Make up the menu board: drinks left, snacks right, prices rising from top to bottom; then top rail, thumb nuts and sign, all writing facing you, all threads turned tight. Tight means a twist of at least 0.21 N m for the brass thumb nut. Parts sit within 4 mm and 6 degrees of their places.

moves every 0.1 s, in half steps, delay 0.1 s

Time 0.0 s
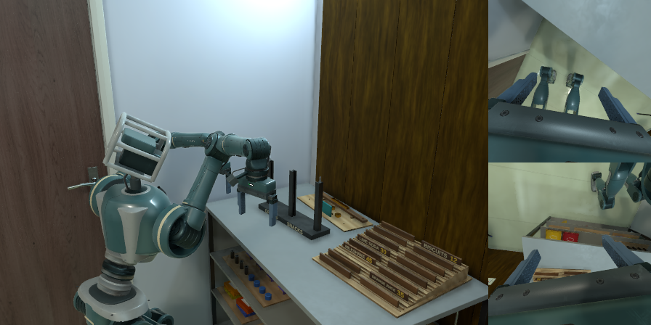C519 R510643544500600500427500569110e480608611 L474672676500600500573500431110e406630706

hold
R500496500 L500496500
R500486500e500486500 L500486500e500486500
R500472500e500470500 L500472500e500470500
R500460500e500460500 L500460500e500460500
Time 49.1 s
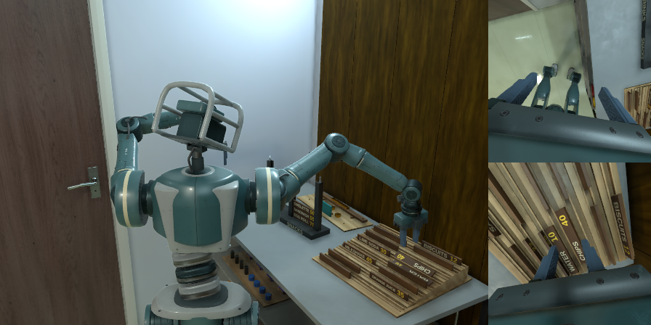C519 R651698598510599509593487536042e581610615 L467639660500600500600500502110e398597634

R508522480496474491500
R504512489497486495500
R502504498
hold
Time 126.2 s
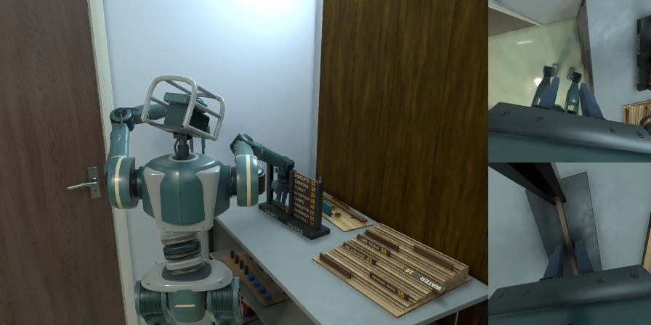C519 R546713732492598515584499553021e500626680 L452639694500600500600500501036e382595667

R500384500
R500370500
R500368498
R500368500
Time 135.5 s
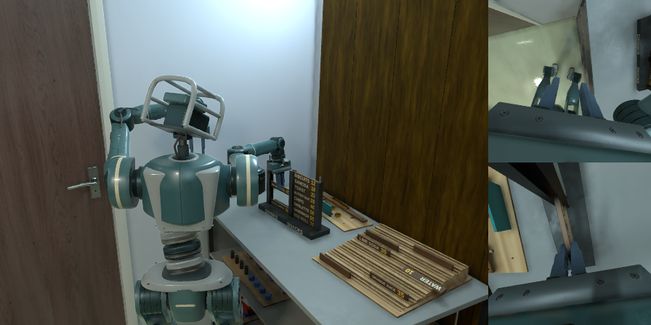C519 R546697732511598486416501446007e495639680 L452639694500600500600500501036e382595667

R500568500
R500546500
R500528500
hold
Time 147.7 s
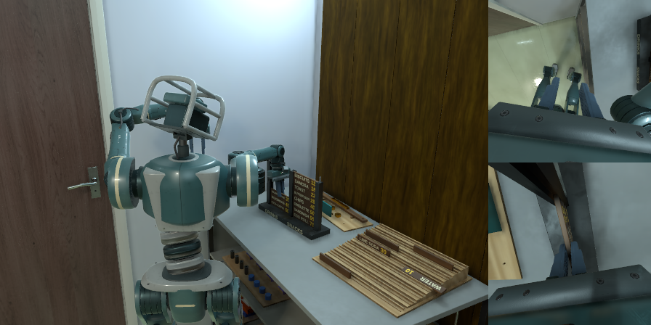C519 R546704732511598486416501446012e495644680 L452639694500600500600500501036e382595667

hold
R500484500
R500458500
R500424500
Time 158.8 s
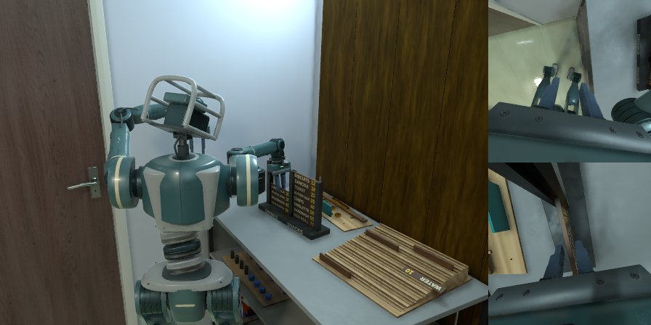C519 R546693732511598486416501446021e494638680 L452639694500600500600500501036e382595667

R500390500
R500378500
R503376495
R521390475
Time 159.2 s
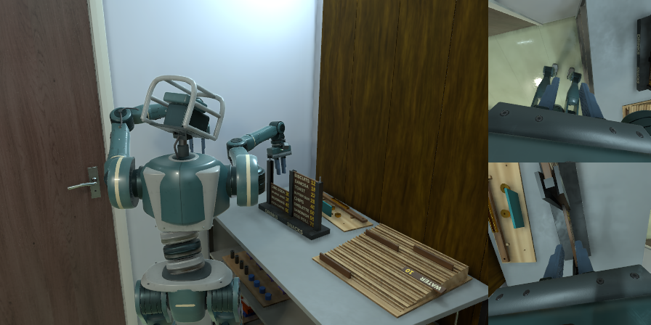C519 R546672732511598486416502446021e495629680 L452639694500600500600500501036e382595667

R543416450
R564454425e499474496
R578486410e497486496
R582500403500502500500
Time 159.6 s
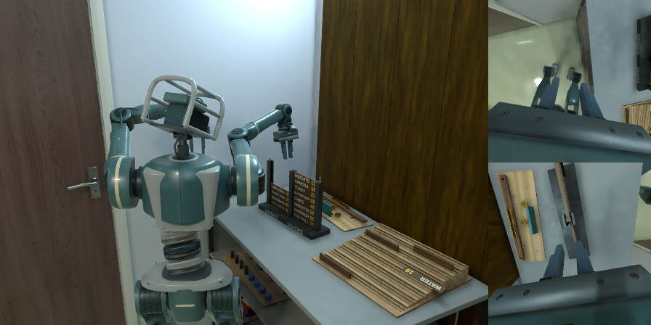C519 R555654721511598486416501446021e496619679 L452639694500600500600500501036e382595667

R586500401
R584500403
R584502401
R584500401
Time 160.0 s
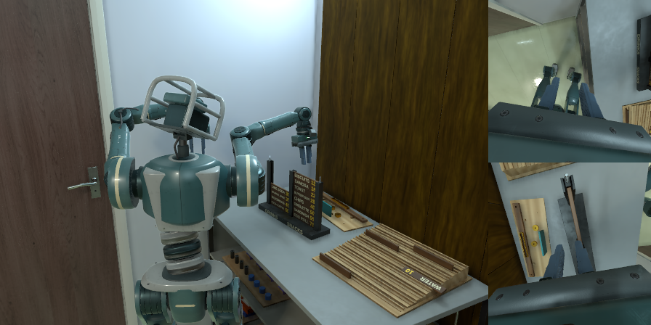C519 R573654699510598486415501447021e500618679 L452639694500600500600500501036e382595667

R586498401
R586500403
R584500403
R586502403e577484486
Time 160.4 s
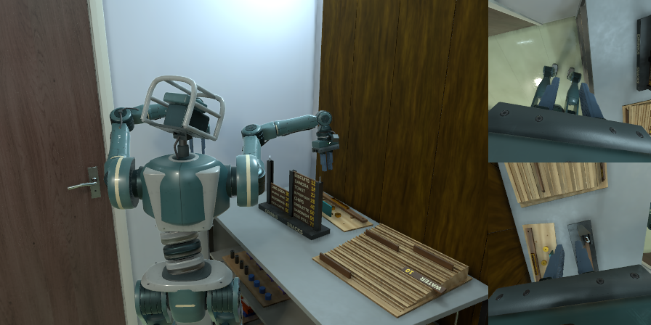C519 R592654677510598485415500447021e513616679 L452639694500600500600500501036e382595667

R586506403500502498500e581482479
R585516405501502496500
R585530409503502493500
R585544417505500493500
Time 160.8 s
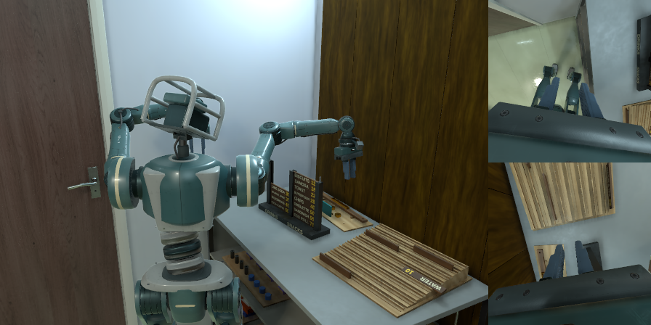C519 R611656655511598486415501447021e531613674 L452639694500600500600500501036e382595667

R585554419504500491500
R586558421506500489500
R584558423506500489500
R584560423506502489500
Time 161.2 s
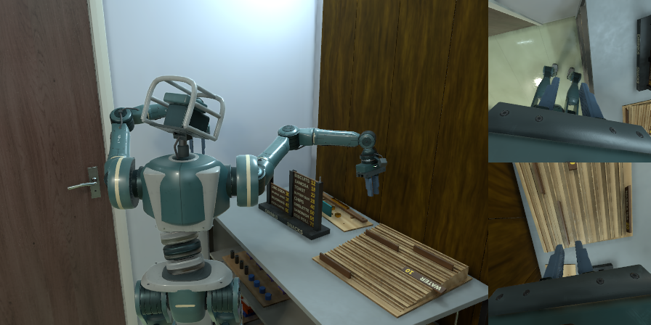C519 R629667636516598489415508448021e549615667 L452639694500600500600500501036e382595667

R584560423508502488500
R584560423508500488500
R584560423505500487500
R585558425505500487500
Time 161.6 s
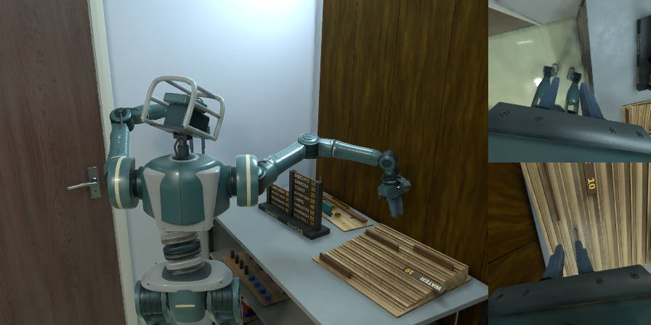C519 R648680618523597494416517449021e566621653 L452639694500600500600500501036e382595667

R585560427508500488500
R578566435506502491500
R568568451504502491500
R548558476503500493500
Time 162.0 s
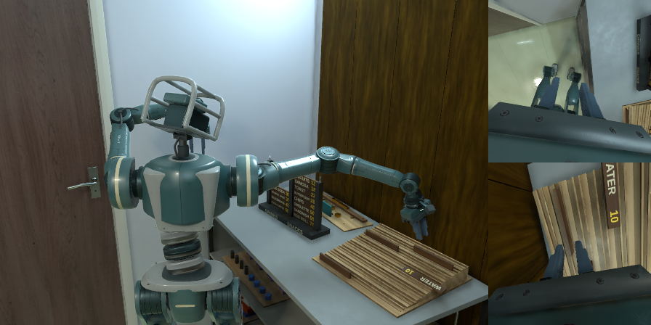C519 R665695602531595498417525450021e580629632 L452639694500600500600500501036e382595667

R528546496
R511524506502500498500
R503506504
hold
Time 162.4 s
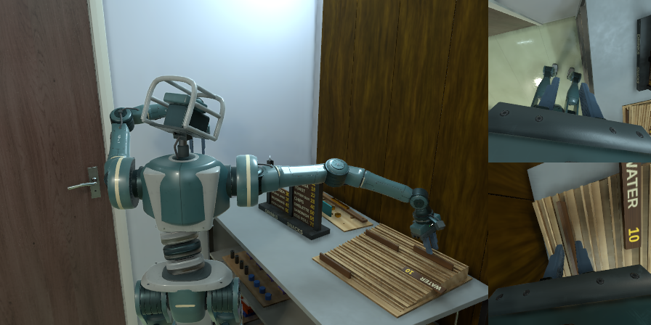C519 R672705598533594499418529450021e584635620 L452639694500600500600500501036e382595667

hold
R505520505
R510538508
R511540506
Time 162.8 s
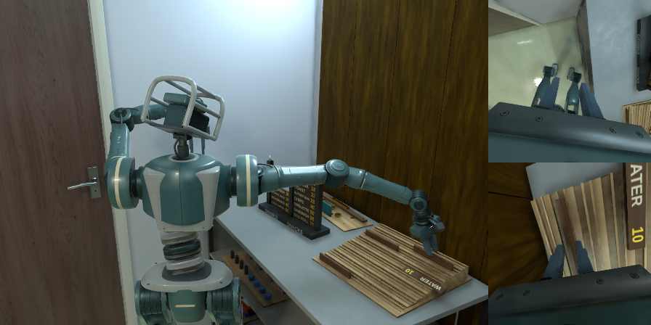C519 R673708599534594499418529451021e584636619 L452639694500600500600500501036e382595667

R509532504500500500479
R507516503
hold
hold
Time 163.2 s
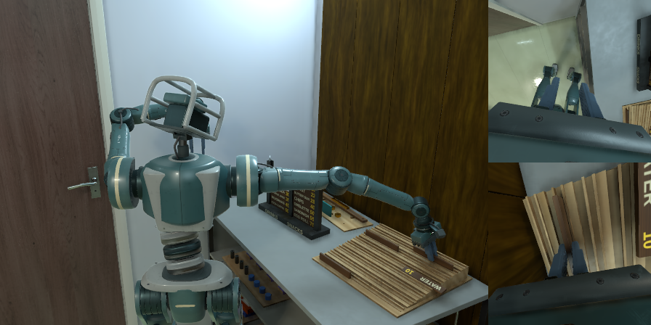C519 R674713599533594498418528451008e585640612 L452639694500600500600500501036e382595667

R504500507
R495490507502500500500
R491474504500500500500
R479462498497500505500
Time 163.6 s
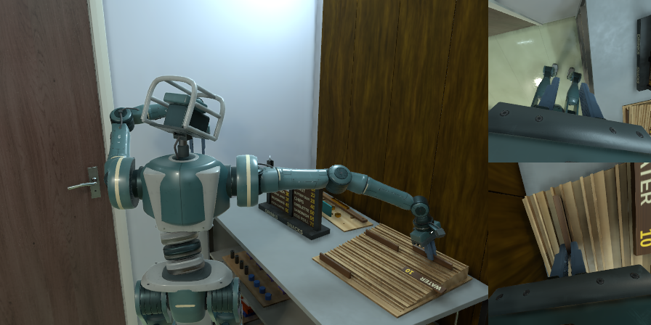C519 R674712600533594499418528450007e585639614 L452639694500600500600500501036e382595667

R446456497491500516500
R416448501485498526500
R397434513480492531500
R393426528481482528500
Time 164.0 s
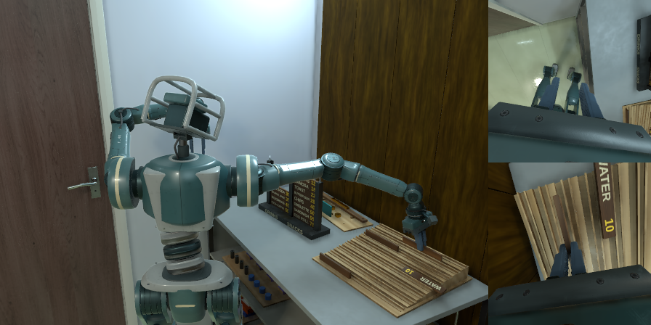C519 R660701600520598491416513448007e581632629 L452639694500600500600500501036e382595667

R409424555487460517500
R426424579493442507500
R433424591498434502500
R435424591498434502500
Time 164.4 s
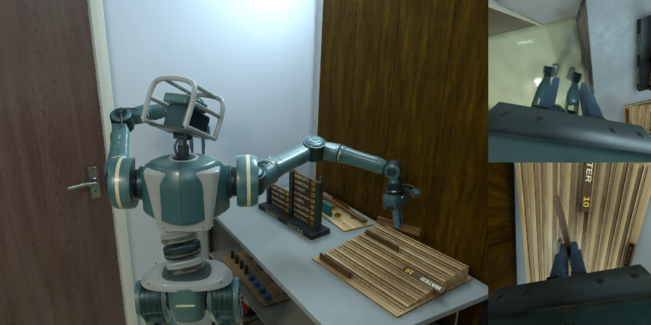C519 R642684613515598488437500422007e568621650 L452639694500600500600500501036e382595667

R437426591498434502500e420434549
R437426593498432502500e418434539
R437426591500432502500e419442531
R435426591500432502500e419448523
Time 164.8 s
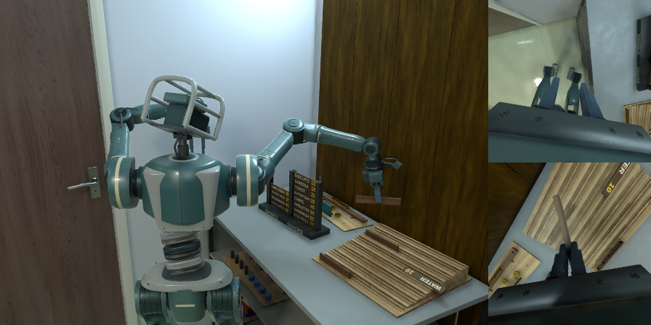C519 R628667634518598496483499401007e550607662 L452639694500600500600500501036e382595667

R434426593498432502500e417450515
R432432594498434500500
R424452595500432500500
R416474599500432502500
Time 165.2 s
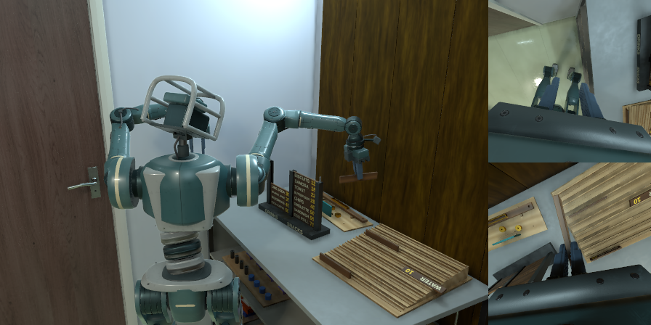C519 R613651654518598505534498406007e532596666 L452639694500600500600500501036e382595667

R410492600500432502500
R408504601500432502500
R406510599500434502500
R408510597500434500500
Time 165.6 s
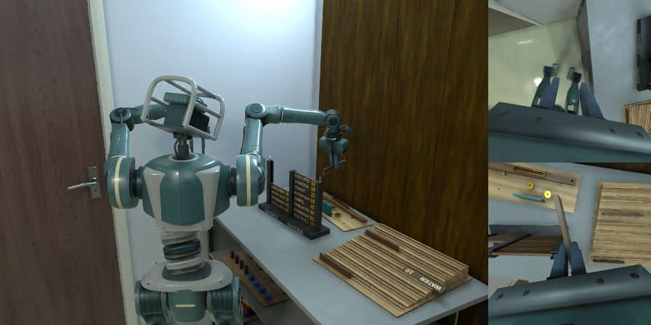C519 R593650677512598513577499436007e513592668 L452639694500600500600500501036e382595667

R408510597500434500500
R406508597500434502500
R405510595500436502500
R407510595502436502500
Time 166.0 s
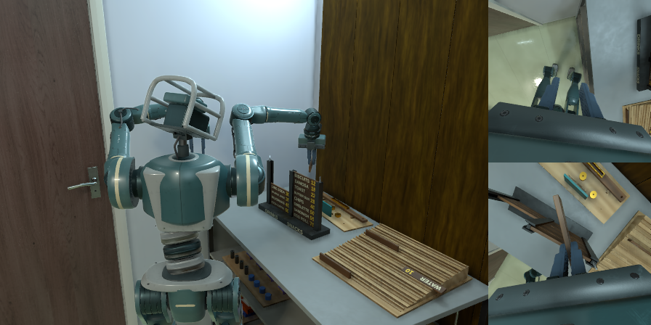C519 R573652698504599516598499482007e499593668 L452639694500600500600500501036e382595667

R408508597502434502500
R407508595500434500500
R410510590500438500500
R422512577500446500500e497512507
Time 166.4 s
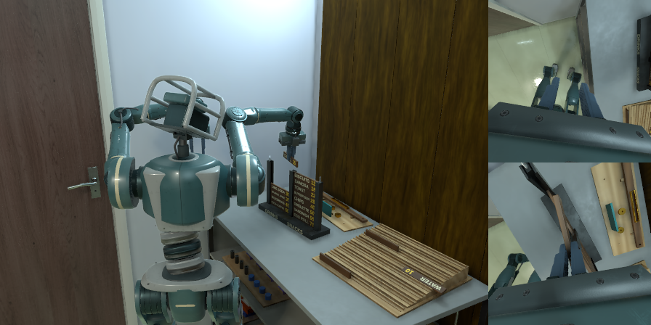C519 R552654720496599516595499532007e492596669 L452639694500600500600500501036e382595667

R449520551500464502500
R475528528502482502500
R490520512502492502500
R498506502500498500500
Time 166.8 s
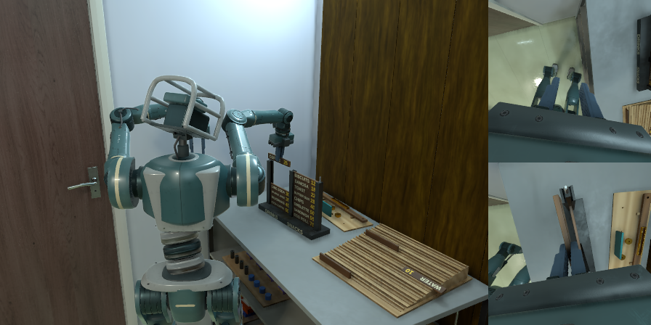C519 R542659730491598515584499554007e492599670 L452639694500600500600500501036e382595667

hold
hold
R509500502495502497500
R518502507491502494500
R518504509491500494500
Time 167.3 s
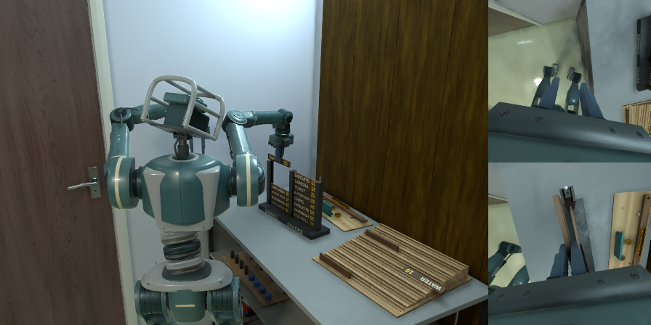C519 R543659730493599514584499554007e492600671 L452639694500600500600500501036e382595667

R516504507493500493500
R509510504
R502518502
R497514505502502502500
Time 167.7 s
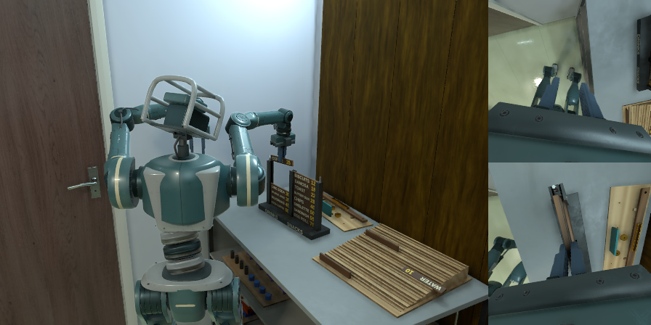C519 R546660732497600508584498554007e496603673 L452639694500600500600500501036e382595667

R495508505503500504500
R496510503507500507500
R500520500512500508500
R502534500509500504500
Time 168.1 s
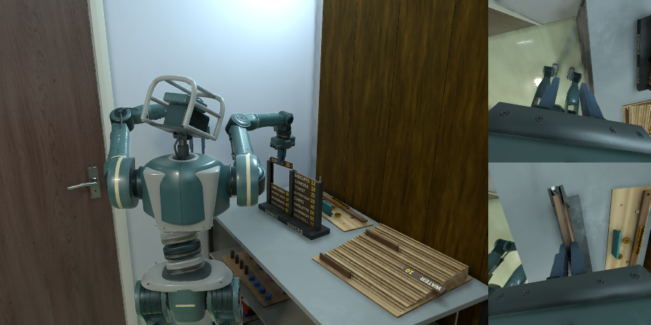C519 R545663733494599511585499553007e496603673 L452639694500600500600500501036e382595667

R502550498
R502570498
R502584500
R500580500
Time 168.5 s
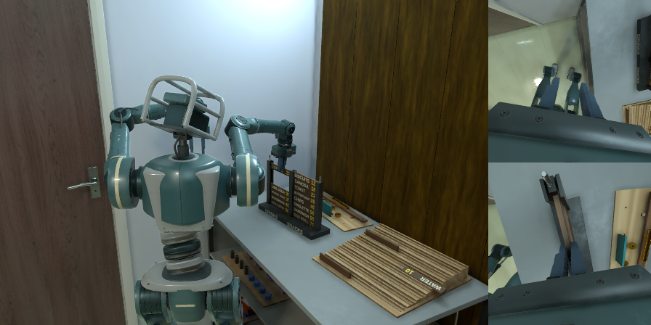C519 R546674732492599515585499553007e495607675 L452639694500600500600500501036e382595667

R500564500
R502544500
R502528500
R500512500
